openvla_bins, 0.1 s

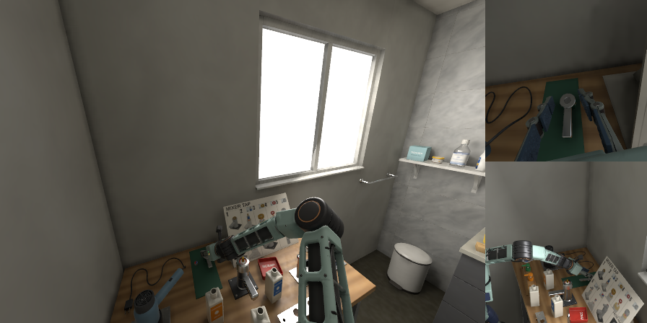R -170 454 824, -44 46 77, 83 -12 55, 55. Base. Camera 728, 0 -97 -26

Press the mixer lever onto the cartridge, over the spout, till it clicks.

128 128 128 129 127 128 102 128 128 128
